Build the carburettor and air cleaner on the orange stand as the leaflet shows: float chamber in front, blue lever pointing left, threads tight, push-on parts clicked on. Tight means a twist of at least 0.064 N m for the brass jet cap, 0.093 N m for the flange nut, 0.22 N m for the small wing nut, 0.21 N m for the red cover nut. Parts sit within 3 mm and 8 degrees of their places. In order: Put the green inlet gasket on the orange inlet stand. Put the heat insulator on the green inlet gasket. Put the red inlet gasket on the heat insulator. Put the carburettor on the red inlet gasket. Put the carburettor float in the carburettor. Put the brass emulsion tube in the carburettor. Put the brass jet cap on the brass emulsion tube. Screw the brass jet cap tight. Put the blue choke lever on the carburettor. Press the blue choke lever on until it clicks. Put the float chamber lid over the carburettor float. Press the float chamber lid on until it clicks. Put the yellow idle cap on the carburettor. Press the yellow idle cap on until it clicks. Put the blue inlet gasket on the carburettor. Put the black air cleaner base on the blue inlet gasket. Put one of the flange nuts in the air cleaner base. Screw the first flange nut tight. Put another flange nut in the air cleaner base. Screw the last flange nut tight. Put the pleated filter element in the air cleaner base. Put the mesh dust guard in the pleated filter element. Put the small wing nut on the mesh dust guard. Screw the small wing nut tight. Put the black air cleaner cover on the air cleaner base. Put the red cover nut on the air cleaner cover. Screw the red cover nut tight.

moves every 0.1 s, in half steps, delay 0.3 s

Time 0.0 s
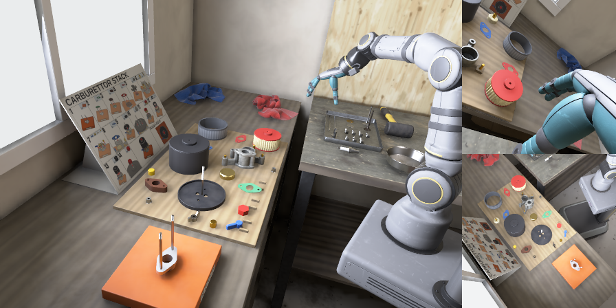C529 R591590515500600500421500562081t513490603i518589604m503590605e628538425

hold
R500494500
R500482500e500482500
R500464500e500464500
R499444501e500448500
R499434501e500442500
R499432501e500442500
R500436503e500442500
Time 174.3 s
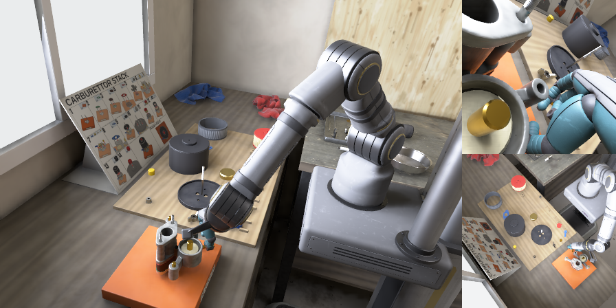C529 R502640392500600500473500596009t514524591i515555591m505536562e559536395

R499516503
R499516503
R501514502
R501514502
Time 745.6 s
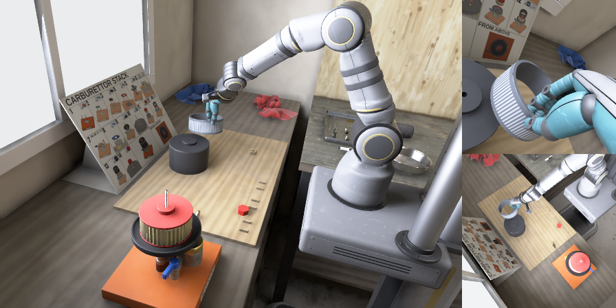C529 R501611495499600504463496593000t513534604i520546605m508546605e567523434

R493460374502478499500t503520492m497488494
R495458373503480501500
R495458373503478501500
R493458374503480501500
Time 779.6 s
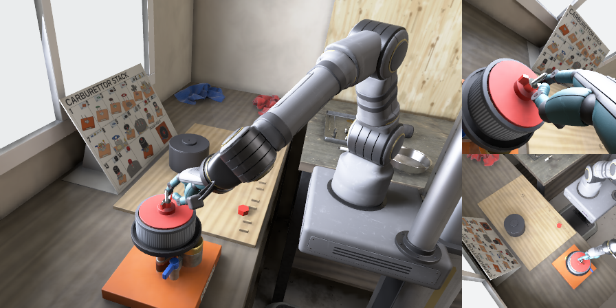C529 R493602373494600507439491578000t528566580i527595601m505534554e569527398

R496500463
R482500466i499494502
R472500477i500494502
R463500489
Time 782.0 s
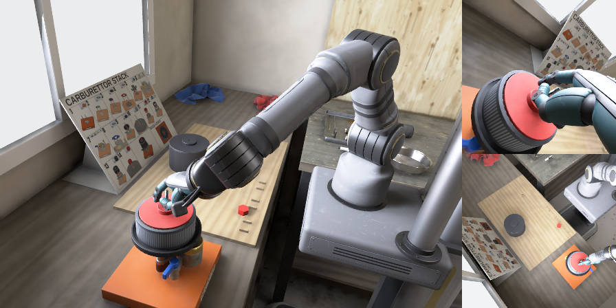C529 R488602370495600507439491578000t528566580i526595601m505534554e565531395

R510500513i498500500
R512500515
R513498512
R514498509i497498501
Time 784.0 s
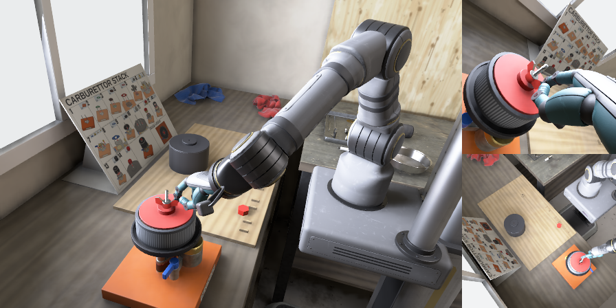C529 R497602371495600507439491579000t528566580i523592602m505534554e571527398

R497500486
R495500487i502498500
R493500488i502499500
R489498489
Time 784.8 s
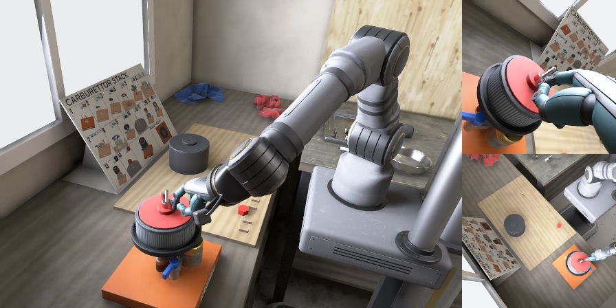C529 R496602366495600507439491579000t528566580i523590602m505534554e569529395

hold
Ri503501500
hold
Ri503502499
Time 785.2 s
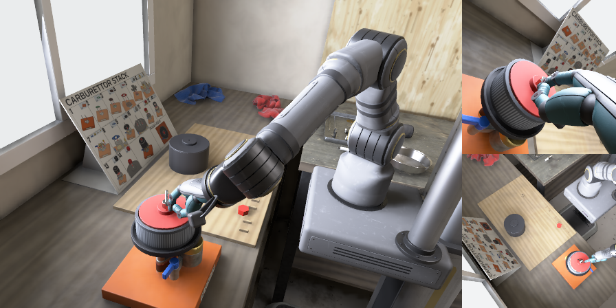C529 R494602365495600507439491579000t528566580i523590603m505534554e568530394

Ri503503499
hold
R501500504i503503499
R504498505i503503499
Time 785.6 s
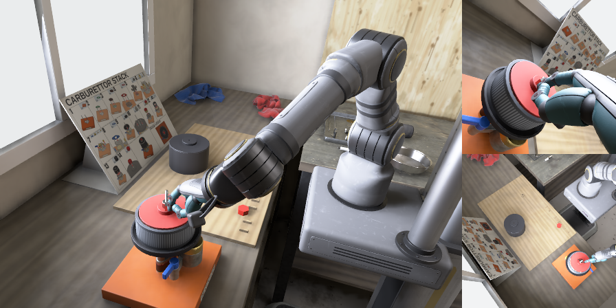C529 R494602365495600507439491579000t528566580i524590603m505534554e568530394

R504494505
R504488505
R501478504i501504498
R501470502
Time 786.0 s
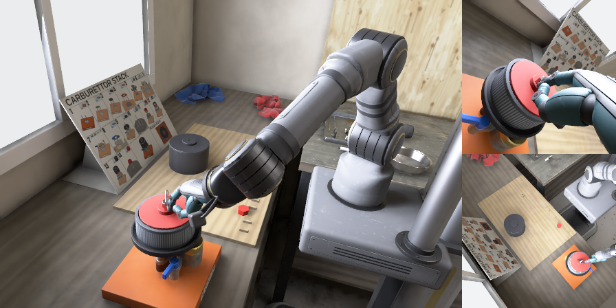C529 R495602365495600507439491579000t528566580i525592603m505534554e568530394

R499472503
R499478503i499500499
Ri498498501
Ri498497501
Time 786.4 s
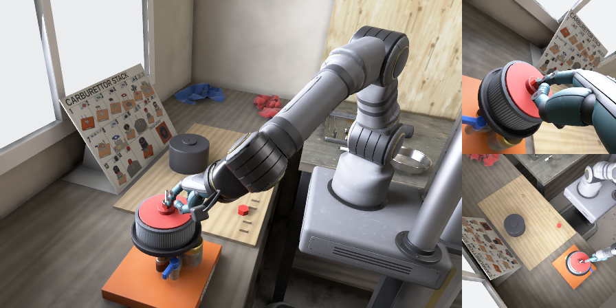C529 R495599365494600507439491579000t528566580i526595601m505534554e569529395

hold
hold
hold
Rt499490511i497500501m500500501
Rt495466525i493499502m500501503
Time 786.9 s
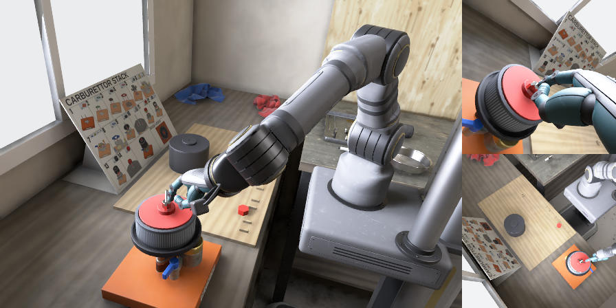C529 R495597365495600507439491579000t528566580i524592602m505534554e569529395

Rt491445525i491497502m500501505
Rt489441515i492496502m500502507
Rt489451501m500502506
hold
hold
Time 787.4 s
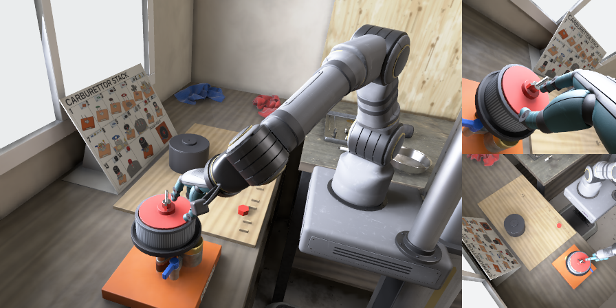C529 R495597365495600507439491579022t522528605i517591603m505534558e569529395

Ri499502499
hold
hold
hold
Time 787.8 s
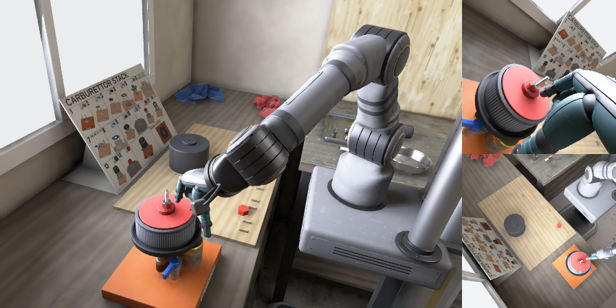C529 R495597365495600507439491579059t513490603i513587605m505536563e569529395

R499490503498498501500t499508502i500497501
R500482504t499513502i500491501
R497470508494494502500t500516501i500488500
R495464509494494502500i500490500
R489460515493492503500t500509499i500491499
R482460520492492501500t500510500i500488500
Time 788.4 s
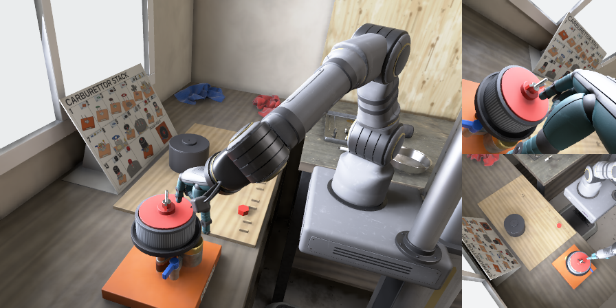C529 R495596365494600507438491578048t513498605i513580606m505536563e570528396

R476466527492490501500t500513500i500488500
R471472531492490501500t500511500i500488500
R467480537493490503500t500509500i500495500
R465486537493490503500t500502500i500495500
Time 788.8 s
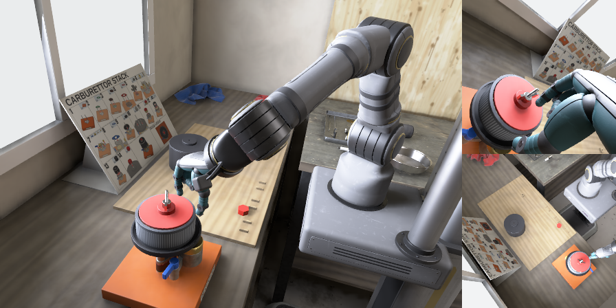C529 R493590367493600502435494576028t513511605i513566605m505536563e571526399

R464494540493492503500t500503500i500496500
R466502539492492501500t500502499i500496499
R467512537492492501500t500507498i501492498m500500498
R474522532492490501500t500501500i500499500m500501500
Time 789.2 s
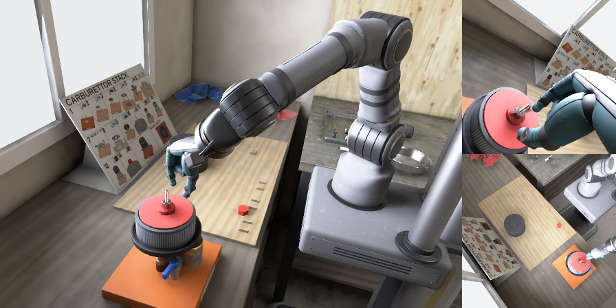C529 R489587371492600499432496573015t513520605i513559605m505536563e572524403

R479530523493492503500t500503500i500497500m500500499
R487532516493492503500t500506499i500494499m500500498
R494530511494494502500t500499500i500502500m500500501
R497524508i499504501
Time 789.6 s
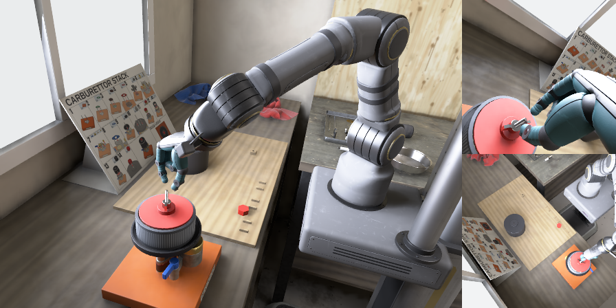C529 R483589376491599493428498569008t513524604i513553605m505536562e572523405

R500514504496496501500
R499508503t500498501
Ri500501500
hold
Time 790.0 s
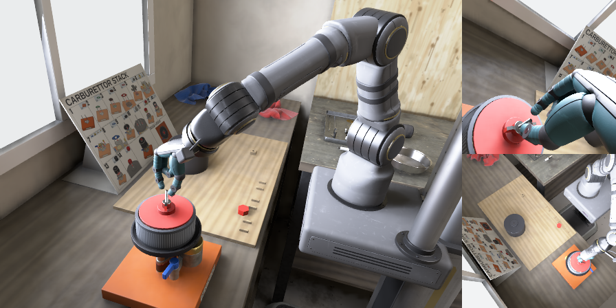C529 R482594378491599491426499567008t513524604i513554605m505536562e571523406

hold
R501502502499506498500
R501506504500512500500
R501514504
R499520503500508500500
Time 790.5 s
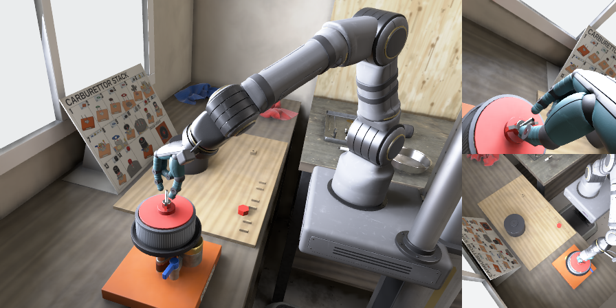C529 R482594378490599489425500566011t513523605i513555605m505537563e571523407

R499526503
R499526503
R501522502
R501516502
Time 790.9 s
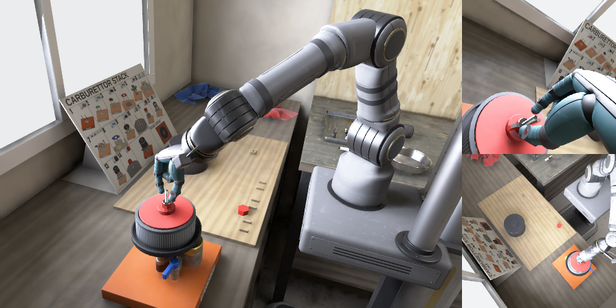C529 R482597378490599490429500570011t513523605i513555605m505537563e570524405

hold
hold
hold
hold
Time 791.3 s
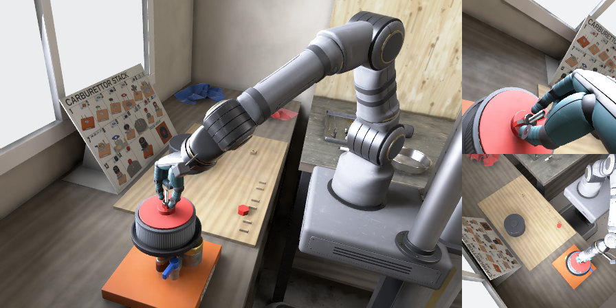C529 R482600378490599490429500570011t513523605i513555605m505537563e569524405

R499500503500504500500
R499500503500514500500
R501500502500526500500
R501498502500536500500
R501500502500544500500
R501498502500548500500
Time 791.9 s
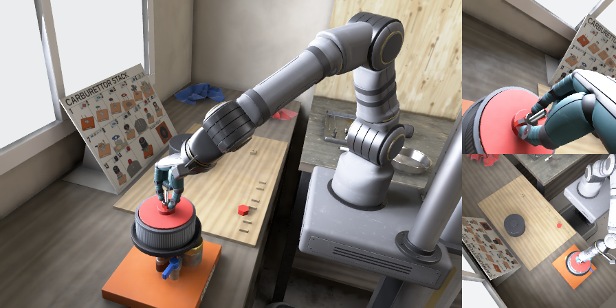C529 R482600378490599490430500572011t513523605i513555605m505537563e569525404

R501500502500548500500
R501500502500548500500
R501500502500548500500
R500498500500548500500
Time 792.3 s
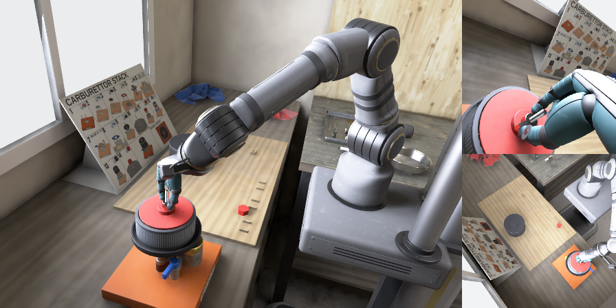C529 R482600378488599493447500585011t513523605i513555605m505537563e566528401

R500498500500548500500
R500498500500546500500
R501500502500542500500t503501500i499500500
R501500502500536500500
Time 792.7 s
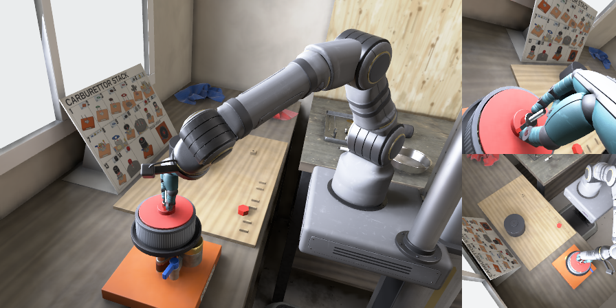C529 R482600378487599496470500596011t511523605i513556605m505537563e562532397

R501500502500526500500
Rt504501499
Ri499499499
hold
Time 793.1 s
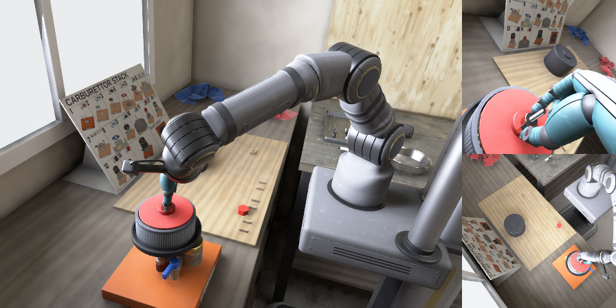C529 R482600378486599499493500600011t511523605i513556606m505537563e558537393

Rt504501500
Rt503500500i500499500
Rt502504499i501496499m500500499
R501498502500506500500t502507499i501492499m500500497
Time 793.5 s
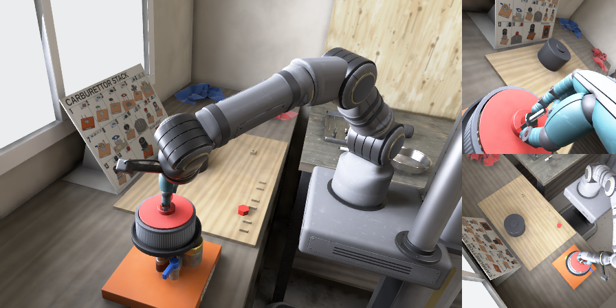C529 R482601378486599500500500600011t512523604i513556605m505537563e557539393

R501498502500512500500i501493498
R501498502500520500500m500500497
R501498502500528500500t502507499i500493498m500500497
R501498502500534500500
R501498502500536500500m500500497
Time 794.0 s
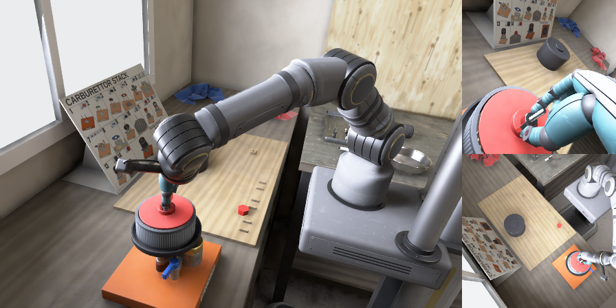C529 R482600378486599501501500600009t511524604i514554605m505537560e556540392

R501498502500534500500t503506499i500495499
R503500501499530498500t503504499i500496499m500500497
R503500501500522500500t503503500i500497500m500500499
Rt504502500i500498500
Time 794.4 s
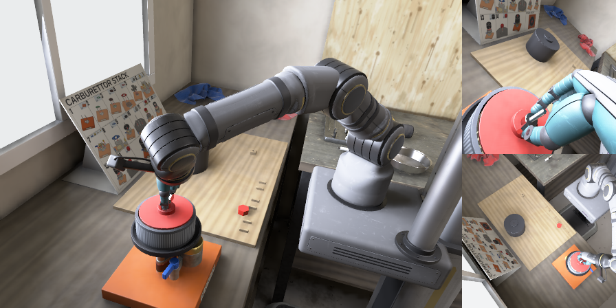C529 R482600378486599502515500599008t510525604i513554605m505537558e553544391

Rt503501500i499499500m500500502
Rm500500503
Rm500500503
Ri499499499m500500503
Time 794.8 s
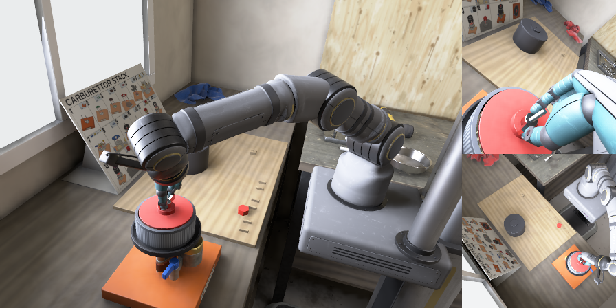C529 R482600378487599504530500595009t509524604i514554606m505537555e550549390

Rt503501500i499500499
R503498501499492498500m500500502
R503498501499478498500i499500500
R503498501500464500500t504503500i500497500
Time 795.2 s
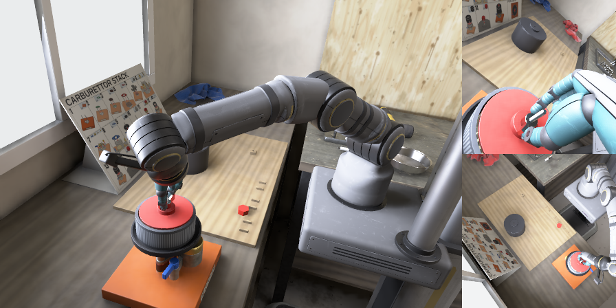C529 R482600378487599505531500595010t509524604i514554605m505537559e550549390

R503496503500454500500t504507499i500493499m500500498
R501496504500450500500m500500497
R501496504500448500500t502504499i500496499
R501492502498454501500m500500498
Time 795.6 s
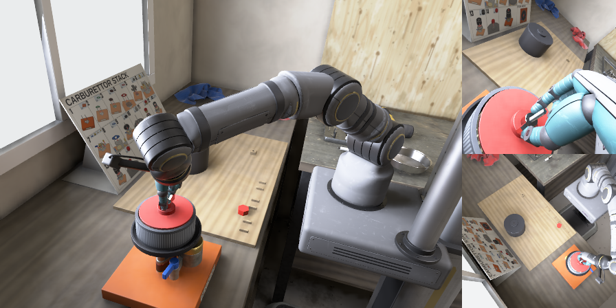C529 R482600378487599503520500598009t511524604i514554605m505537560e552547390

R501482502498464501500t501501500
R501474502498472501500i500498500m500500501
R499470503500472500500t500498500i499502500
R499470503500464500500t500495501i499505501m500500504
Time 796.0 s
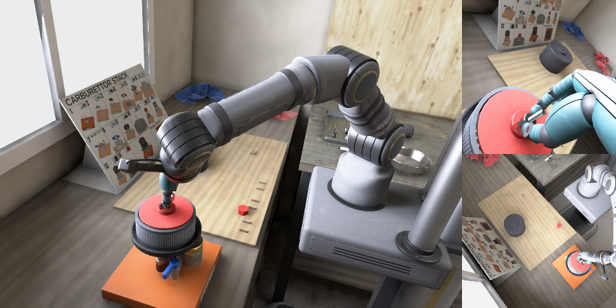C529 R482600378486599499493500600005t512527604i513552605m505537557e558538393

R499476503500456500500m500500504
R501484502500464500500m500500504
Rm500500502
hold
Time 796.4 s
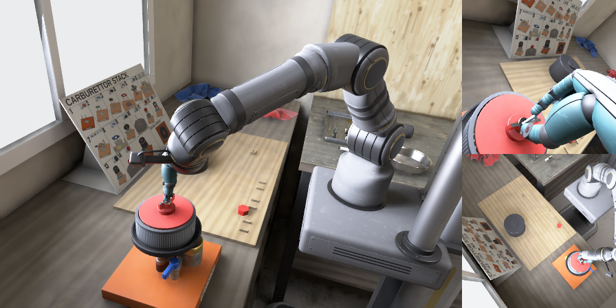C529 R482596378487599497477500597008t512525604i513554605m505536559e561534395

R499498503
hold
hold
R499498503500484500500
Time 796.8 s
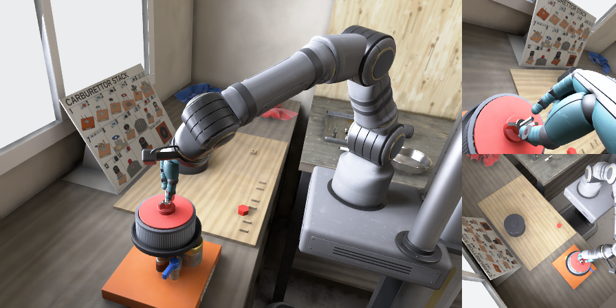C529 R482594378487599495464500593011t512523605i513556606m505536562e564530398

R499498503500466500500
R500498504500446500500
R500498504500434500500
R500498504500428500500
R500498504500428500500
